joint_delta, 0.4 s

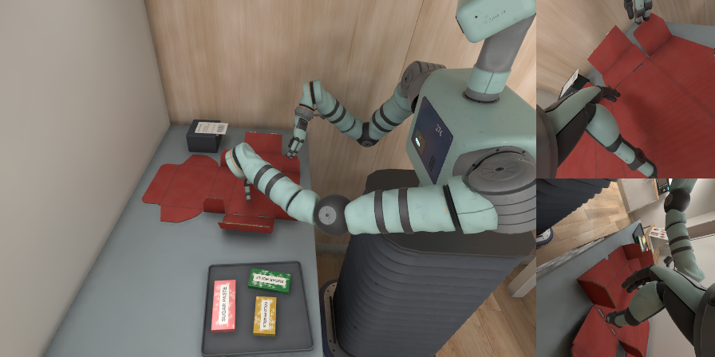R joints 13 25 9 125 104 -121 -27, 402 -233 92, 41 -1 -91, 3 100 0, 49, tips 13 9 105, 18 70 106, 4 71 105. L joints 65 1 -36 47 84 -81 -21, 532 -104 31, 0 5 -100, -11 99 5, 81, tips 13 25 95, 18 -104 95, 3 -104 96. Torso joints 291. Base. Camera 440 638 720, 3 -75 -66, -100 -6 2

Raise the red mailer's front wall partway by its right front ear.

R486497497521489505511499t500502500i500498500m500497500 L499499500498500501496500t500500499i500500500m500500500 B500500500
